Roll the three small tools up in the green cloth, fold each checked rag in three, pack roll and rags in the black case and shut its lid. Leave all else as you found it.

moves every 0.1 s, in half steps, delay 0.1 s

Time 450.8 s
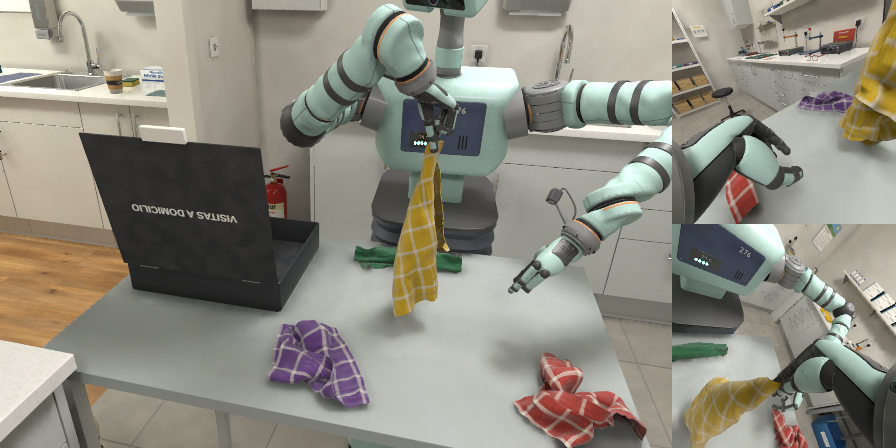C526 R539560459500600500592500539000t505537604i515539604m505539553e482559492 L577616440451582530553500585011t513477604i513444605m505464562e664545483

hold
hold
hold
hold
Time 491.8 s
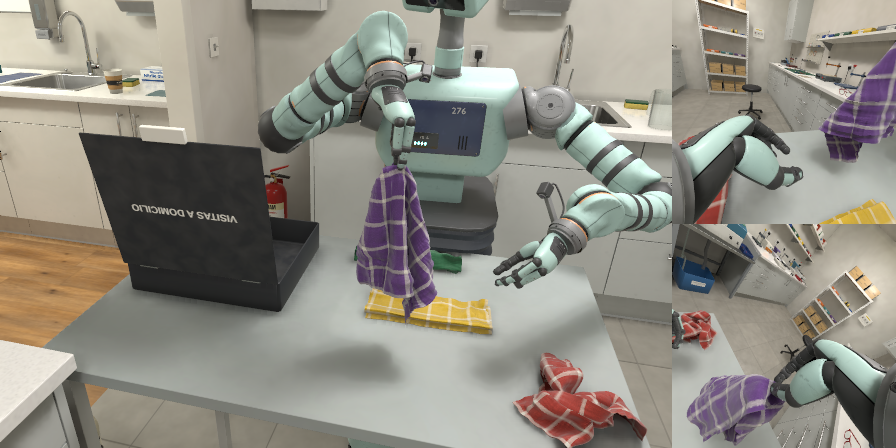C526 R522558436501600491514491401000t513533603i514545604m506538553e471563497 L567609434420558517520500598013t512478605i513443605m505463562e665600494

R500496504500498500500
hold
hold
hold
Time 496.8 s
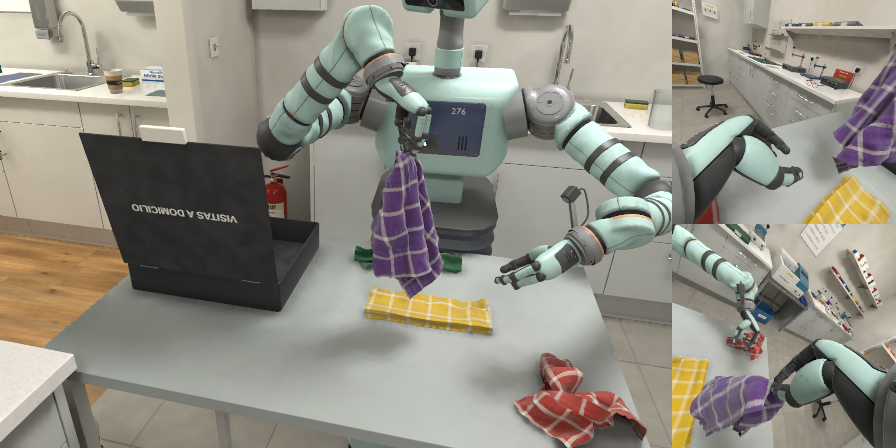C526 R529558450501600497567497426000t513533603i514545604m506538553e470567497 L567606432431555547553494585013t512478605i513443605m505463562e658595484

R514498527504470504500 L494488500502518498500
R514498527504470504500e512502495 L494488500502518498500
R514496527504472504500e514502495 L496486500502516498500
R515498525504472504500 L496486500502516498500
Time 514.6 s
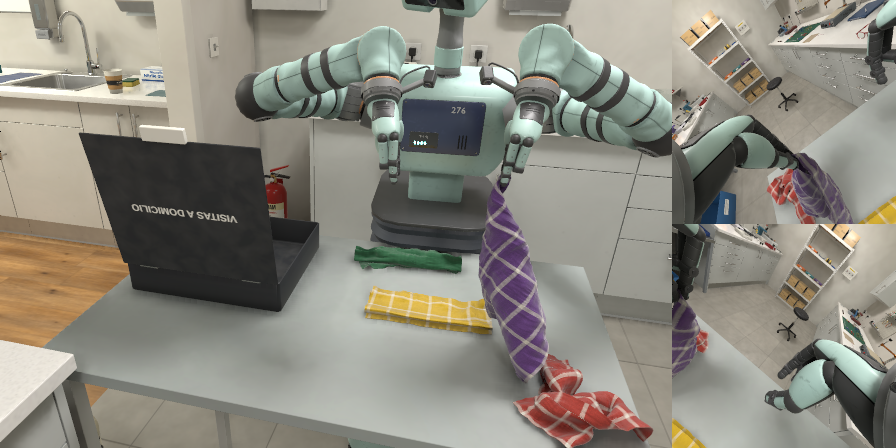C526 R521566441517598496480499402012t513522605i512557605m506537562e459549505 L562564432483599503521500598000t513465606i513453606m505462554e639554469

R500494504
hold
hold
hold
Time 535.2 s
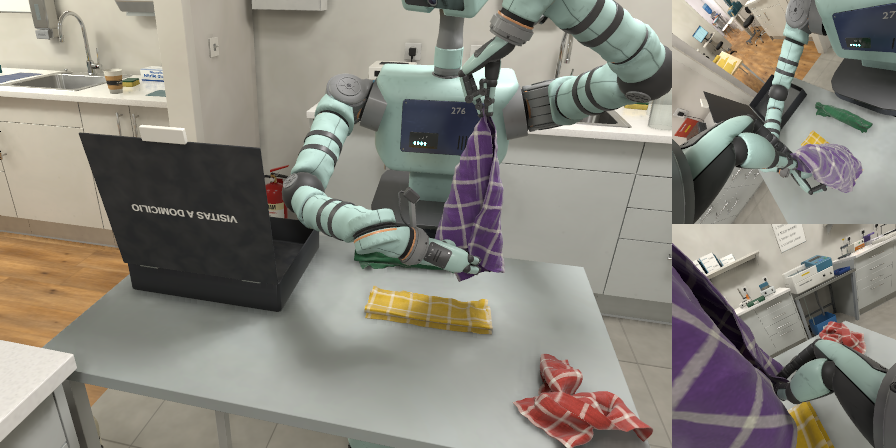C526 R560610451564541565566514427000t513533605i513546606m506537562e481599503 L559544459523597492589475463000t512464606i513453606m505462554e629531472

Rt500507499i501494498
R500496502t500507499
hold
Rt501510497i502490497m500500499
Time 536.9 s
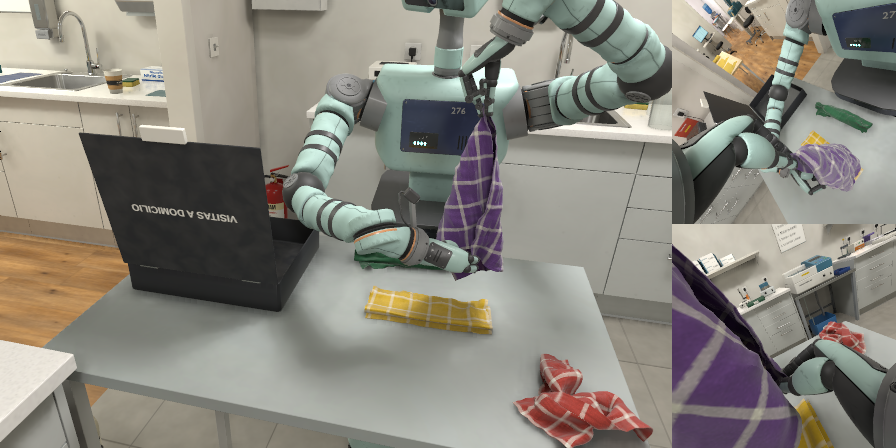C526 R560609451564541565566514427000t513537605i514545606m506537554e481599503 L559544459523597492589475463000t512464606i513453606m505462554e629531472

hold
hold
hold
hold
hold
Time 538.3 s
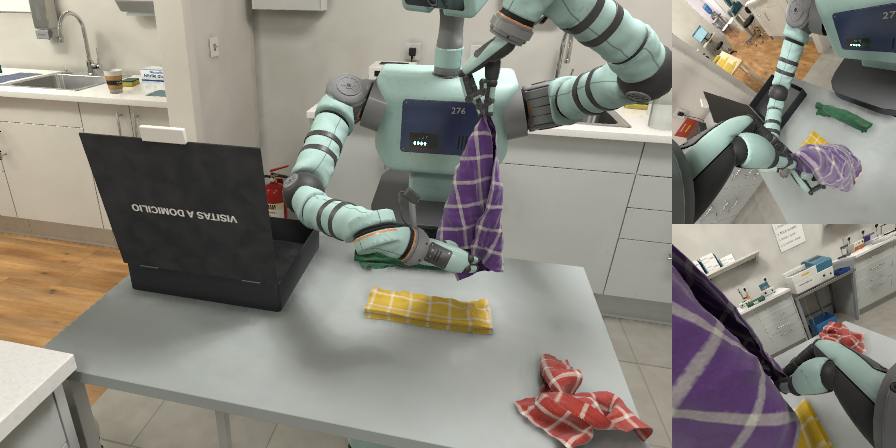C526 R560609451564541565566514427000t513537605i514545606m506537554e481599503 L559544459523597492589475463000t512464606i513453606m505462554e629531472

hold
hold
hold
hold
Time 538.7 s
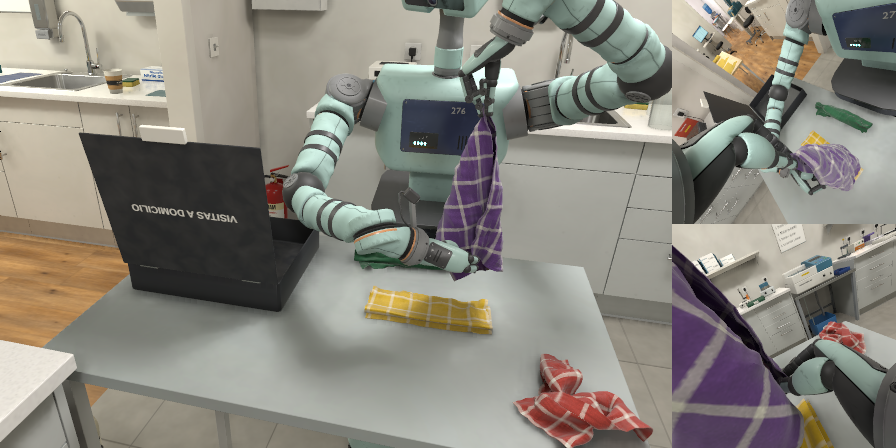C526 R560609451564541565566514427000t513537605i514545606m506537554e481599503 L559544459523597492589475463000t512464606i513453606m505462554e629531472

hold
R496494502498502500500 L502498502500494500500
R490490499498504502500 L502500498500490502500
R484486497498506504500 L504502494500486504500
R478484495496510504500 L506504492498482504500
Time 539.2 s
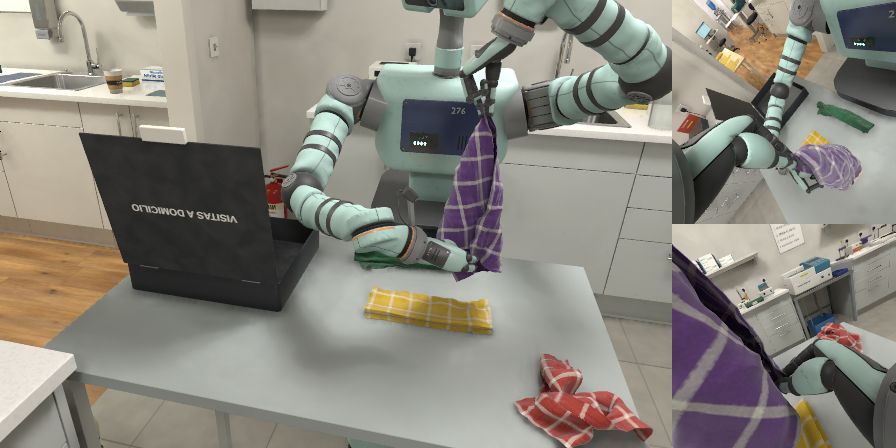C526 R558608450565542564565514425000t513537605i514545606m506537554e479599504 L559545459523597493592476467000t512464606i513453606m505462554e631531472

R470482492494512506500 L509504490500476504500
R467478490492514506500 L509506488500472506500
R467476490492514508500 L511506489500470506500
R464476492491516510500 L513506485500470506500
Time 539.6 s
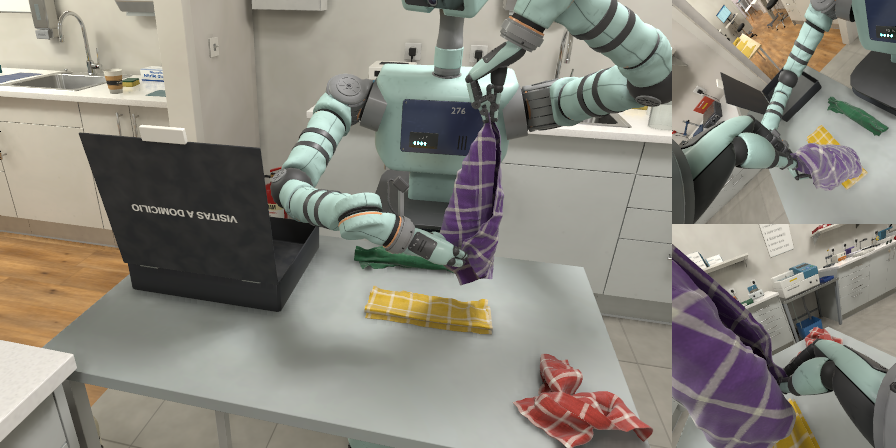C526 R552605447569548555556512418000t513537605i514545606m506537554e472597506 L561547456520598497597480486000t513464606i513453606m505462554e636533473

R464476494491518512500 L515508481502470506500
R464474494489518513500 L517508479502470506500
R462472494487518515500 L517506477502470506500
R464472494487518517500 L518508475502470506500
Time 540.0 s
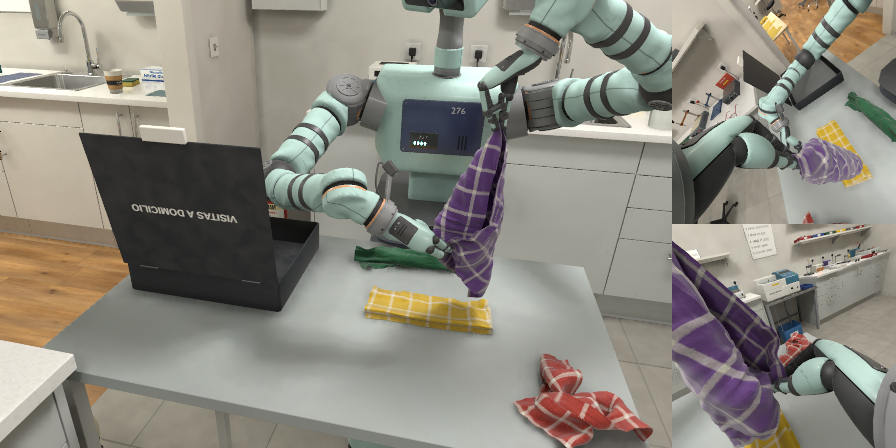C526 R543600445570558541543510410000t513537605i514544606m506537554e463592509 L565549451516599502598484509000t513464606i513453606m505462554e642535474

R464472494487518517500 L518508475502470506500
R464472494489516517500 L516508475502472506500
R464470492491516521500 L514512473500472506500
R465468490493518524500 L510514471498470506500
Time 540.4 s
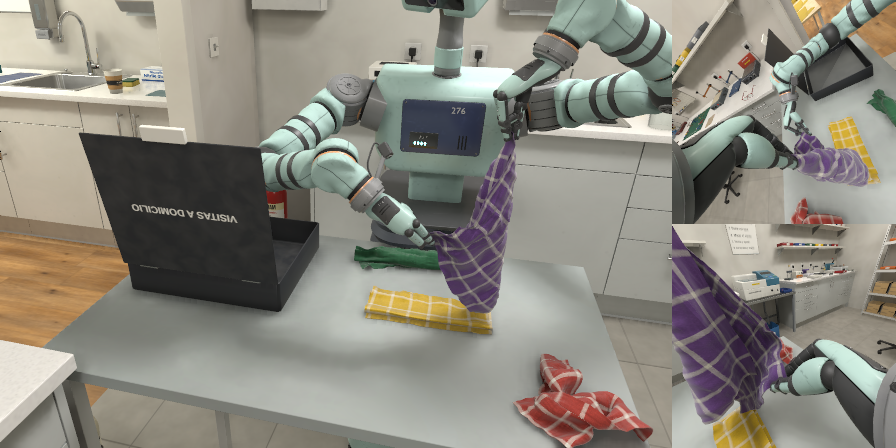C526 R535595442565571526530507405000t513537605i514544606m506537554e457584510 L568552445510599507594489531000t513464606i513453606m505462554e647537475

R465470490493518524500 L510512471498470506500
R465468488493518524500 L508512470498470506500
R467468488493518524500 L508514470498470506500
R467468488493516524500 L508516470498470504500
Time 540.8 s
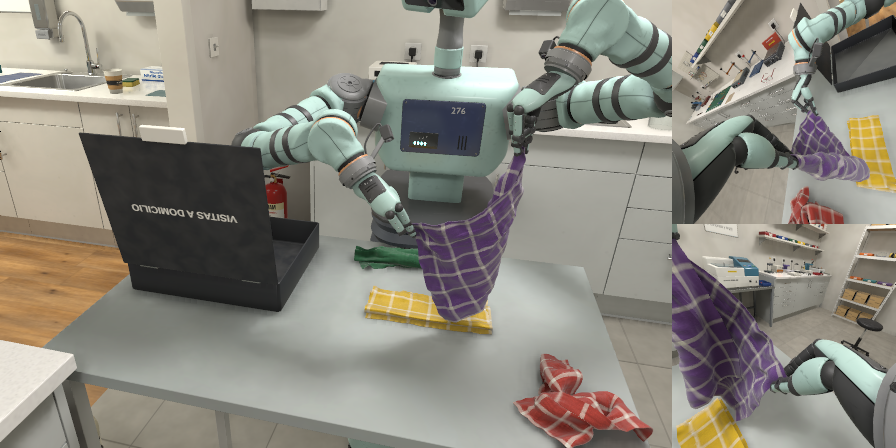C526 R526589439554583512514505401000t513537605i514544606m506537554e453574510 L570555438504600507585493552000t513464606i513453606m505462554e649539475

R469468488495516522500 L504516470498470504500
R469470488497514522500 L498516470496470504500
R471470486497514522500 L496518470496470504500
R471470486497514520500 L496518470496470504500
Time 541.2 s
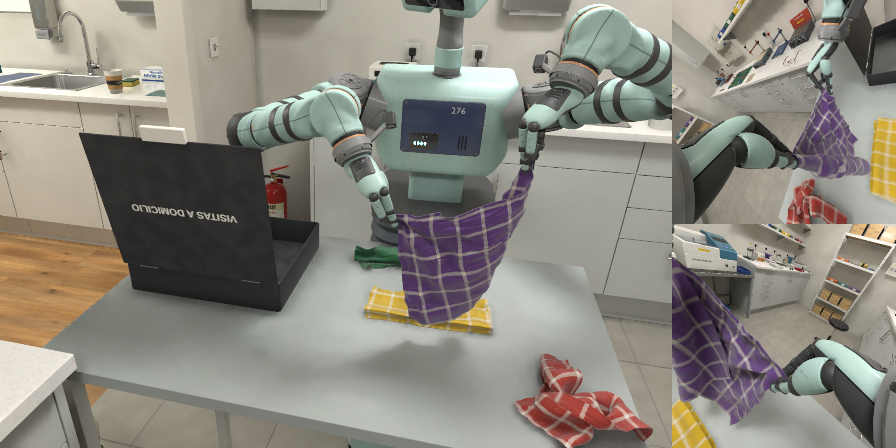C526 R519583435540592504502503400000t513537605i514544606m506537554e453565509 L570560430499600506571496571000t513464606i513453606m505462554e649540475

R473470486497514520500 L496518470496470502500
R473472486499512520500t500510497 L496518470496470502500
R475472486499512520500 L494520470496470502500
R477474485499512520500 L492520471498470502500
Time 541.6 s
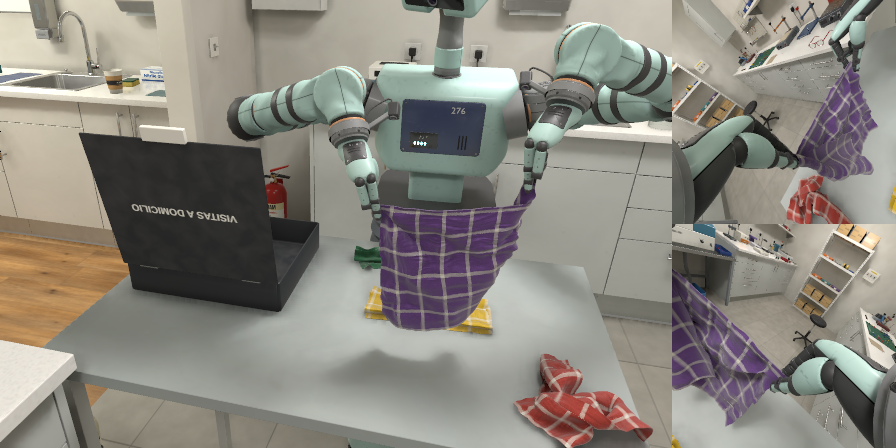C526 R512577431525597499492501400000t513536605i514544606m506537554e455557507 L569565422496600503552499585000t513464606i513453606m505462554e646540473

R479478485501512520500 L492518471498470502500
R481482487501510518500 L492520471498470500500
R485484489501508514500 L491516475498474500500
R486486491501506512500 L493512482498478500500
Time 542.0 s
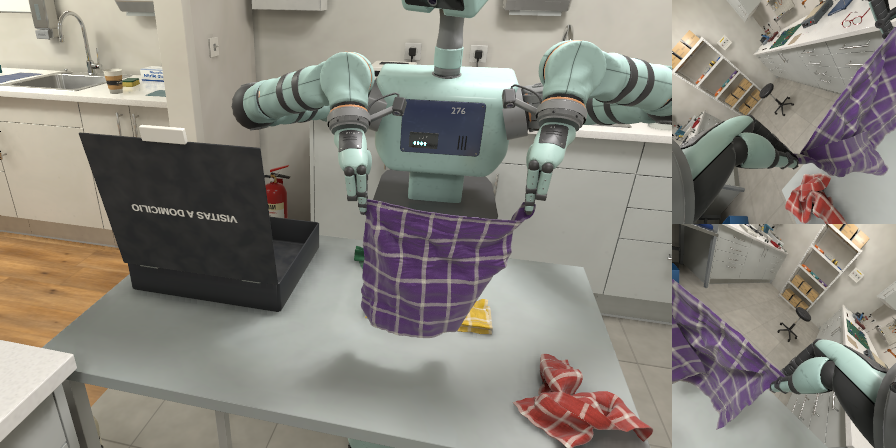C526 R507574427512599498483500401000t513536605i514544606m506537554e458552505 L567570415495600501531500595000t513464606i513453606m505462554e641541471

R490490495501506510500 L495510488500484500500
R494492498502504506500 L496506492500488500500
R498494500500502504500
R500496502
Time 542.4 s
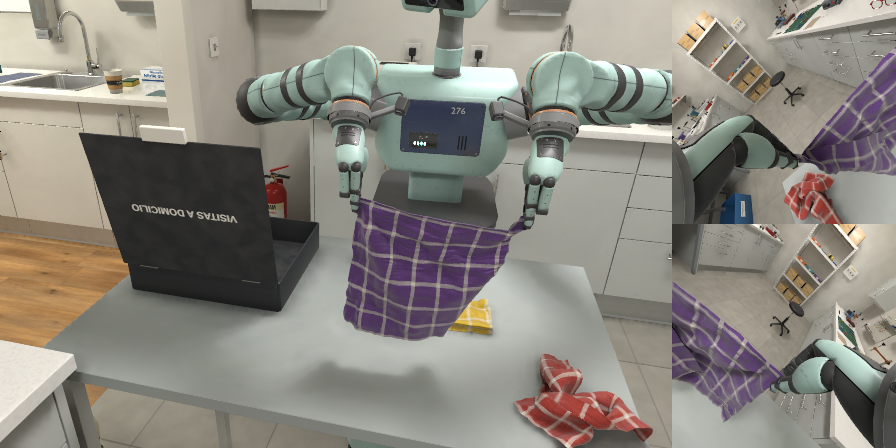C526 R505572425505600499480500402000t513536605i514544606m506537554e460550504 L566572412495600501520500598000t513464606i513453606m505462554e638541471

hold
hold
hold
hold
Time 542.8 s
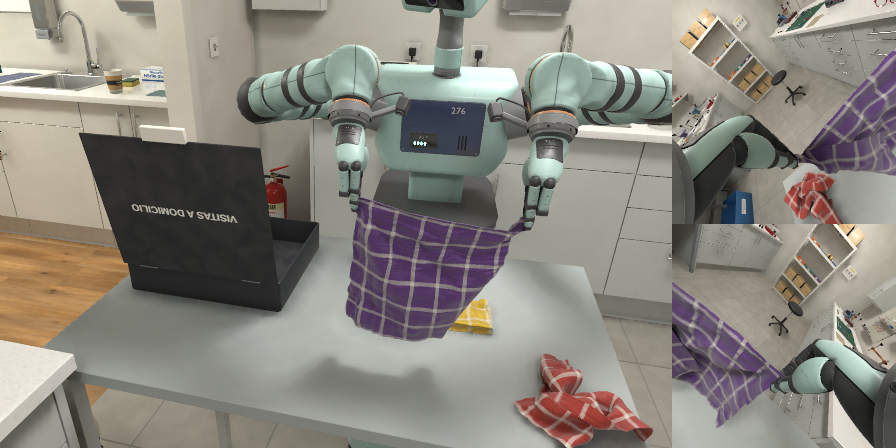C526 R505572425505600499480500402000t513536605i514544606m506537554e460550504 L566572412495600501520500598000t513464606i513453606m505462554e638541471

hold
hold
hold
hold
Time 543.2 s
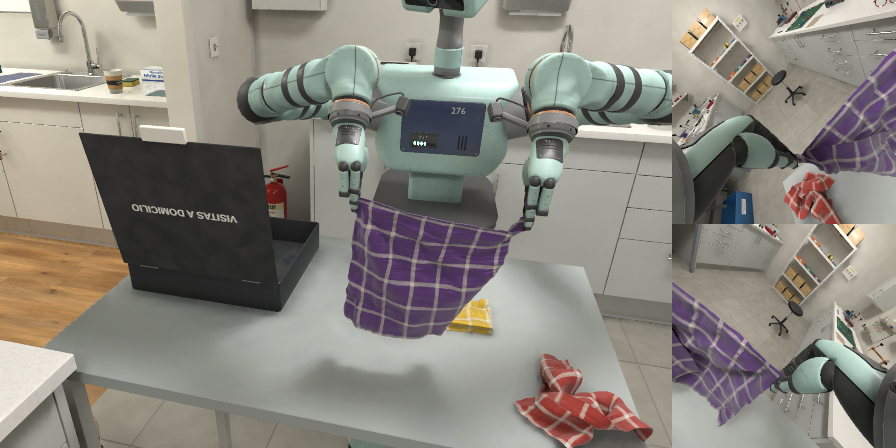C526 R505572425505600499480500402000t513536605i514544606m506537554e460550504 L566572412495600501520500598000t513464606i513453606m505462554e638541471

hold
hold
hold
hold
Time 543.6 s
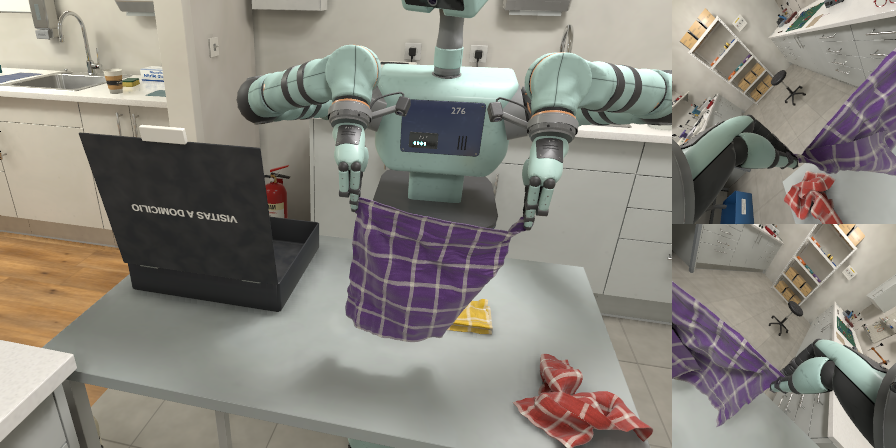C526 R504572425505600499480500402000t513536605i514544606m506537554e460550504 L566572412495600501520500598000t513464606i513453606m505462554e638541471

hold
hold
hold
hold
hold
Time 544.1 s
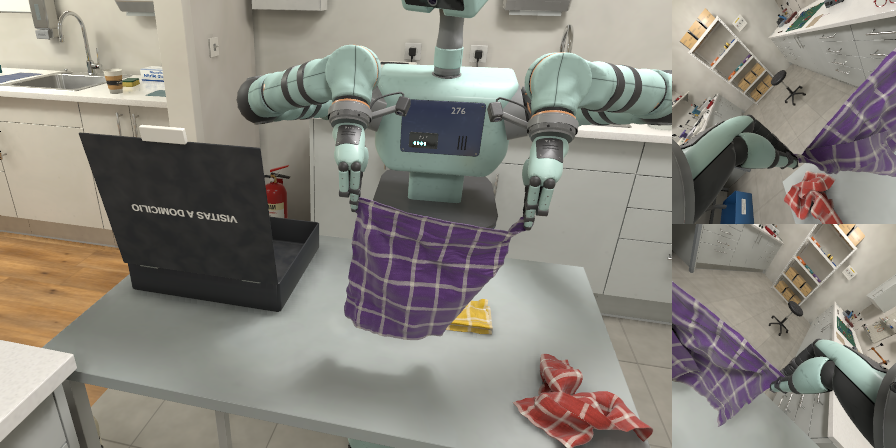C526 R505572425505600499480500402000t513536605i514544606m506537554e460550504 L566572412495600501520500598000t513464606i513453606m505462554e638541471

hold
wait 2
R504494504500498500500 L500502502500502502500
R506490506500496500500 L500506504502506506500
R510486509500492500500 L502510504503508510500
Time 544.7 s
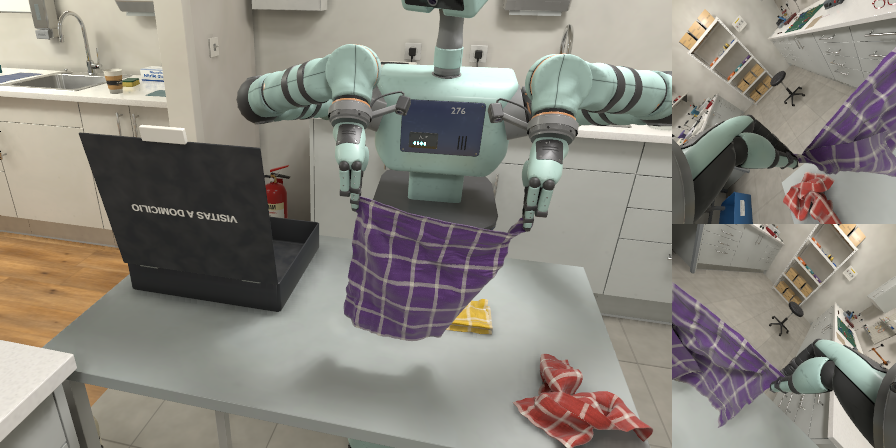C526 R505571426505600499481500402000t513536605i514544606m506537554e460550504 L565573412493600501522500597000t513464606i513453606m505462554e639542471

R513482511500490500500 L502516504505510512500
R515480513500488500500 L502522506505514516500
R517476515500486502500 L500526506507516518500
R519474515500484502500 L500526506507518520500
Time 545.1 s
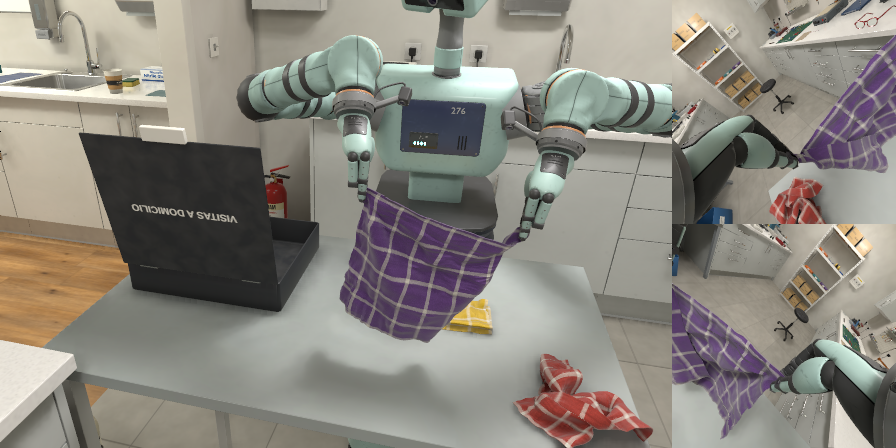C526 R508568428504600499490500400000t513536605i514544606m506537554e461548504 L565578413482598507532499595000t513464606i513453606m505462554e643548471

R519474515500484500500 L500526506507518520500
R519476515500486500500 L500528506507516520500
R519476515500486502500 L498528506507516520500
R521476515500484502500 L493528510509518519500
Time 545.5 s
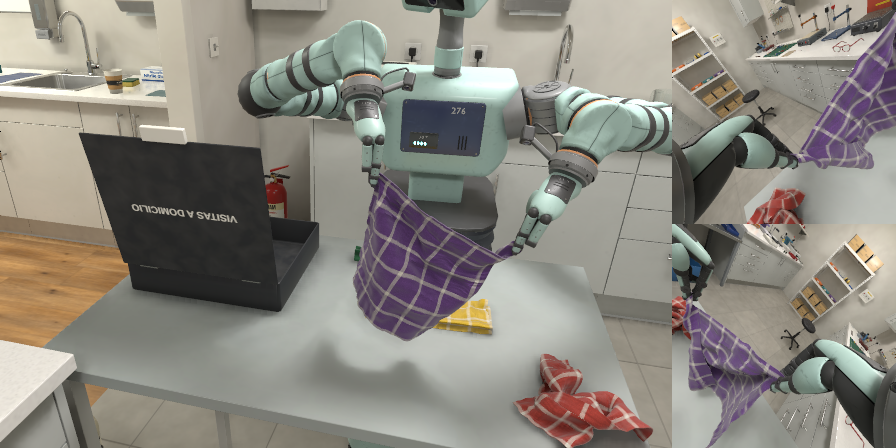C526 R513563431503600500502500400000t513536605i514544606m506537554e461546504 L564585414468594515545500590000t513464606i513453606m505462554e648557471

R523476515500484502500 L489526513511516519500
R525478518500486500500 L487526515513516519500
R525478516500486500500 L487526517513516517500
R525478516500486502500 L485526517513516517500
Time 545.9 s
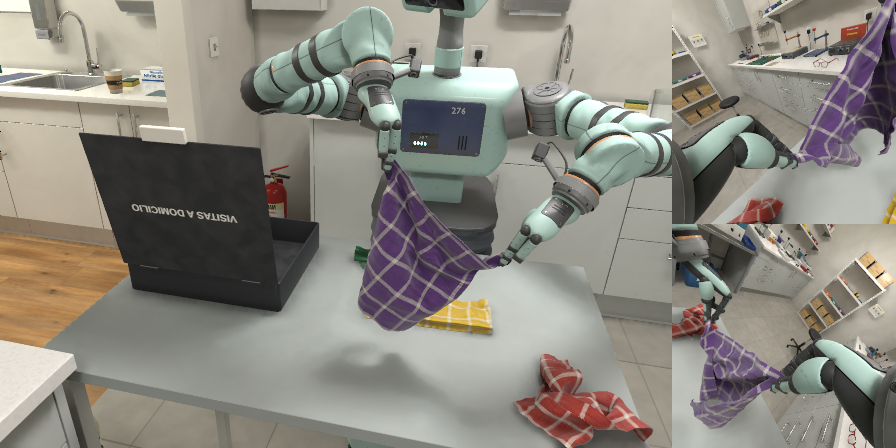C526 R518558434502600500514500401000t512537605i514544606m506537554e463544503 L561591417459586529556499583000t513463605i513453606m505462554e648565471

R525478516500486502500 L485526515513516519500
R525478516500486502500 L485528517513516519500
R525478516500486502500 L485526517511516517500
R525478516500486502500 L481524517513516517500
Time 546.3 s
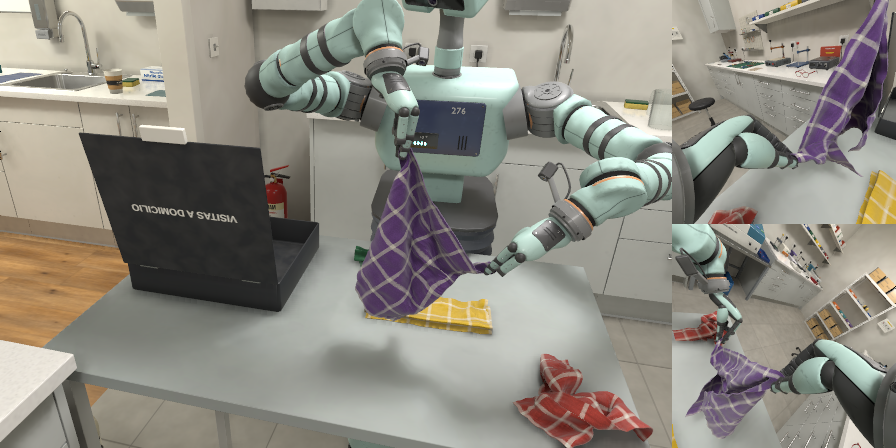C526 R524554437500600500525500403000t512537605i514544606m506537554e466542502 L558598421452577542566500575000t513463605i513453606m505462554e646575472

R523480515500484500500i501490497 L479522519515516515500
R523482515500484500500 L477520521515516515500
R523482513500486500500 L475518523515516515500
R525482514500486500500 L475518523515516513500
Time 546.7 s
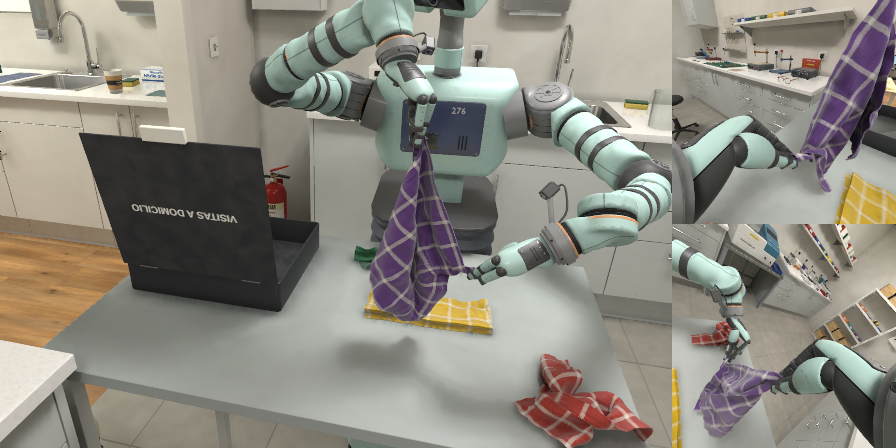C526 R529550439500600500536500407000t512536606i514543606m506537554e468540501 L552603425450565557575500566000t513463605i513453606m505462554e639582471

R525484514500486500500 L477516523515516513500
R519486513500486500500 L479514521515514511500
R515488511500488498500 L481512517512512509500
R512490509500492498500 L485508513508510506500e464518500
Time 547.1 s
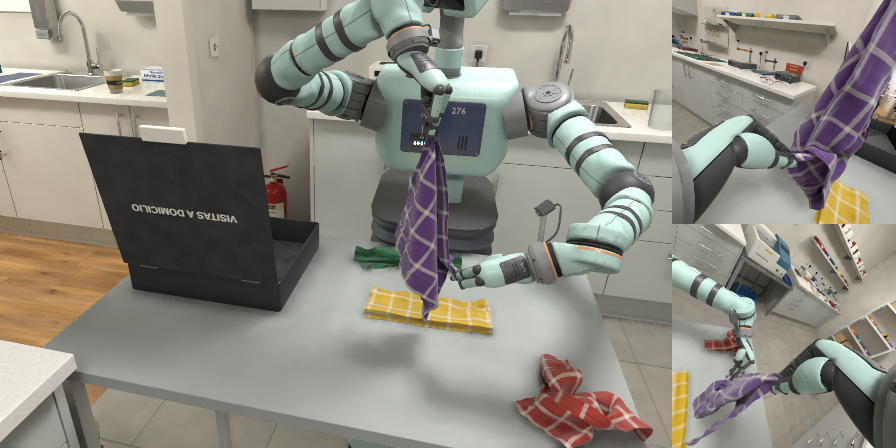C526 R534548441500600500545500411000t511536606i514543606m506537554e470540500 L548606429452554569582500557000t513463605i513453606m505462554e631587471

R510490507500494500500 L491504510506506504500e470518502
hold
L500498504
L500496504
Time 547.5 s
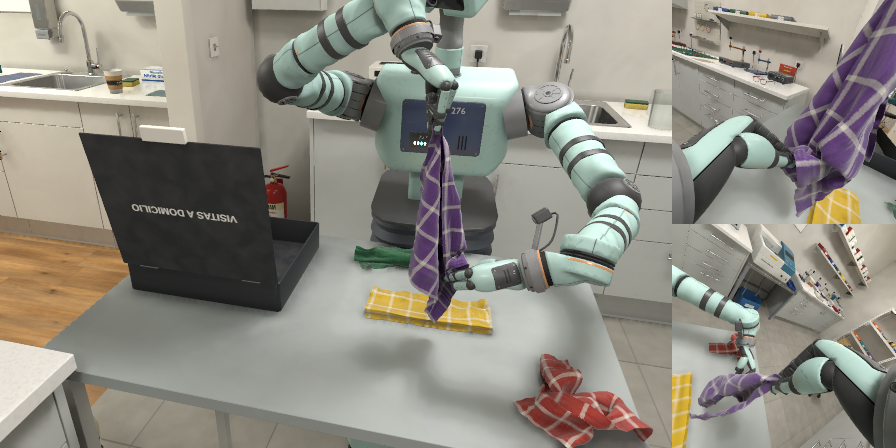C526 R535547442500600500548500412000t511536606i514543606m506537554e471539500 L547607430452551572583500555000t513463605i513453606m505462554e628589471

hold
hold
hold
L500496502500500502500
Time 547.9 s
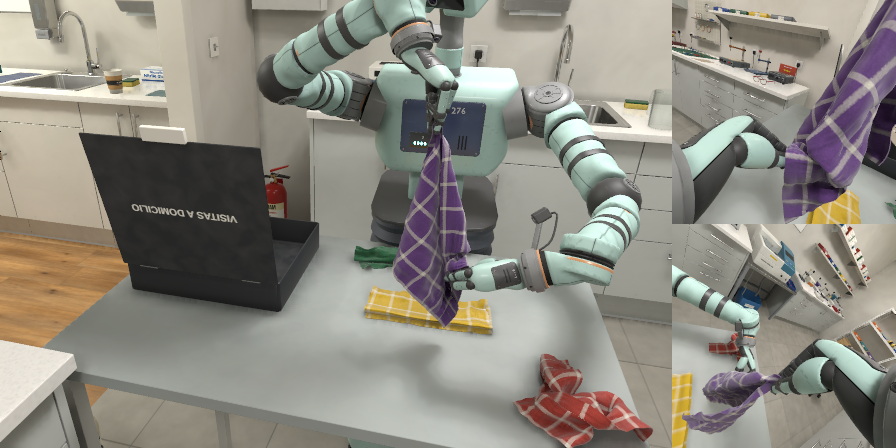C526 R535547442500600500548500412000t511536606i514543606m506537554e471539500 L546607430452551572583500555000t513463605i513453606m505462554e628589471

hold
hold
hold
hold
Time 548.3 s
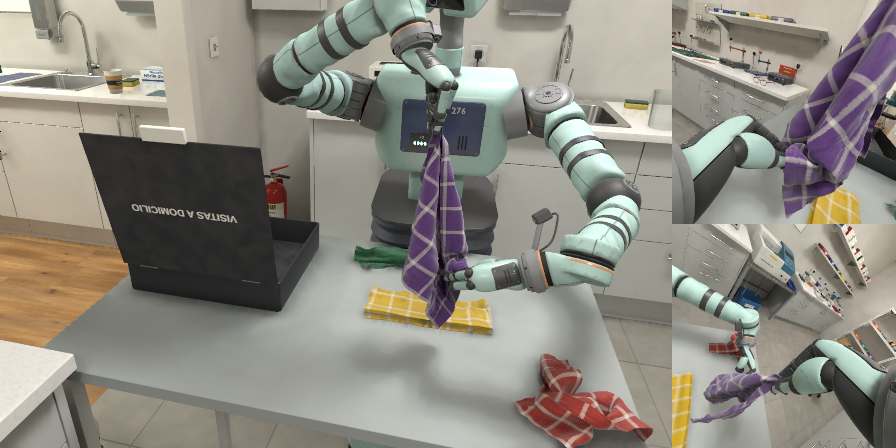C526 R535547442500600500547500412000t511536606i514543606m506537554e471539500 L546607430452550572583501555000t513463605i513453606m505462554e628589471

hold
hold
hold
hold
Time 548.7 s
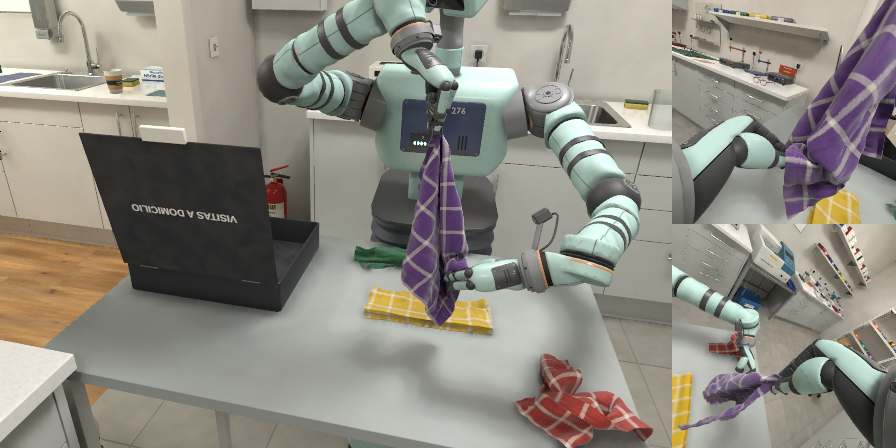C526 R535547442500600500547500412000t511536606i514543606m506537554e471539500 L546607430452550572583501555000t513463605i513453606m505462554e628589471

hold
hold
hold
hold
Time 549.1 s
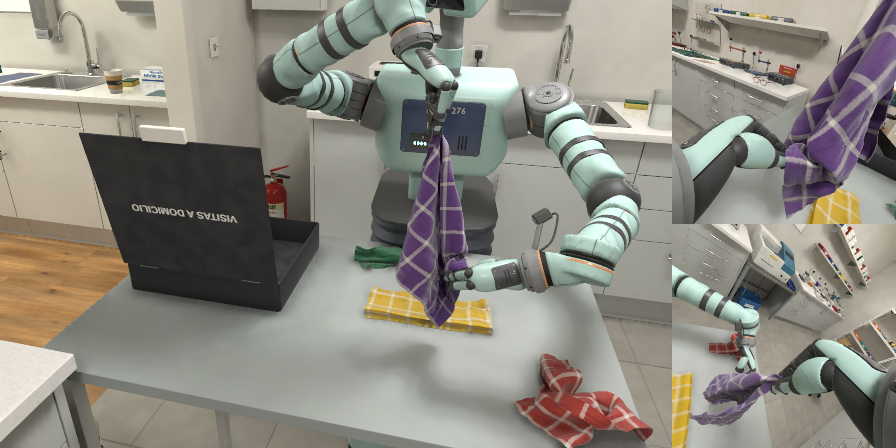C526 R535547442500600500547500412000t511536606i514543606m506537554e471539500 L546607430452550572583501555000t513463605i513453606m505462554e628589471

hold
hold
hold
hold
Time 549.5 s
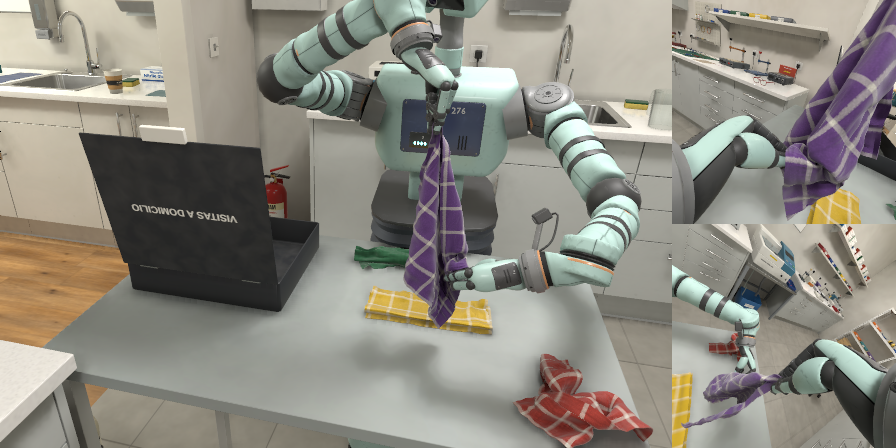C526 R535547442500600500547500412000t511536606i514543606m506537554e471539500 L546607430452550572583501555000t513463605i513453606m505462554e628589471

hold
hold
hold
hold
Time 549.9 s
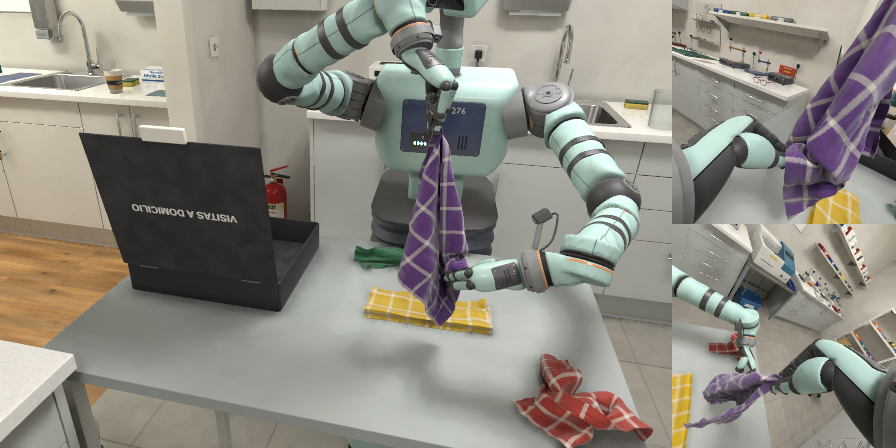C526 R535547442500600500547500412000t511536606i514543606m506537554e471539500 L546607430452550572583501555000t513463605i513453606m505462554e628589471

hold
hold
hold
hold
